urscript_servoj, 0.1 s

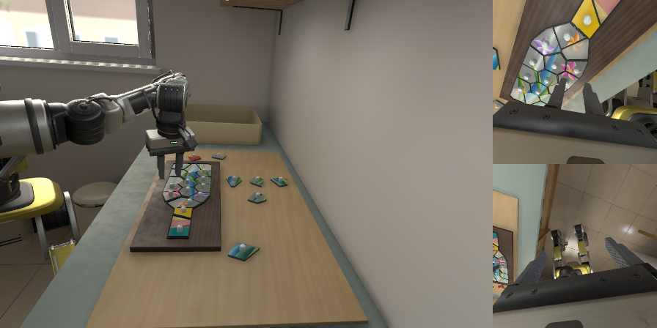R joints 155 29 -110 93 -35 103 -120, 320 -118 331, 0 0 -100, 0 -100 0, 110. L joints 61 113 -46 137 -66 104 23, 187 384 97, -20 2 -98, -11 -99 0, 33. Torso joints 224. Base. Camera 848 117 431, -72 57 -39, 60 80 7
servoj([2.7015, 0.5098, -1.9252, 1.6163, -0.6039, 1.8029, -2.1005]) # right
rq_move(0) # right
servoj([1.0612, 1.9664, -0.8029, 2.3892, -1.1488, 1.8115, 0.4040]) # left
rq_move(179) # left
set_torso([0.224])
set_base([0.000, 0.000, 0.0000])

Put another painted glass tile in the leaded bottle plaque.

servoj([2.7016, 0.5088, -1.9250, 1.6158, -0.6036, 1.8029, -2.1001]) # right
servoj([1.0623, 1.9687, -0.8051, 2.3893, -1.1494, 1.8095, 0.4015]) # left
set_base([0.000, 0.000, 0.0356])
